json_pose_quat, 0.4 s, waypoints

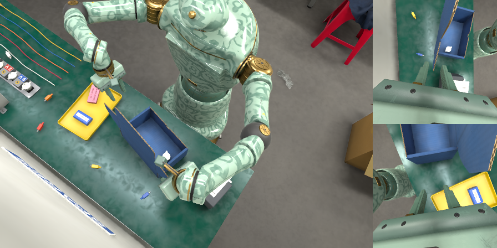R 508 -128 133, 2 30 -96, 99 -11 -1, 43. L 652 235 234, -7 -38 -92, -98 20 -1, 30. Base. Camera 808 322 1078, -36 -17 -92, -60 79 9
{"right": {"position": [0.508, -0.128, 0.133], "rotation": [0.104, -0.737, -0.659, -0.108], "gripper": 0.043}, "left": {"position": [0.652, 0.235, 0.234], "rotation": [0.150, 0.618, -0.761, 0.130], "gripper": 0.030}, "base": [0.000, 0.000, 0.000]}

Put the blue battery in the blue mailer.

{"right": {"position": [0.573, -0.194, 0.117], "rotation": [0.128, -0.692, -0.701, -0.117], "gripper": 0.051}, "left": {"position": [0.652, 0.236, 0.234], "rotation": [0.150, 0.618, -0.760, 0.129]}}
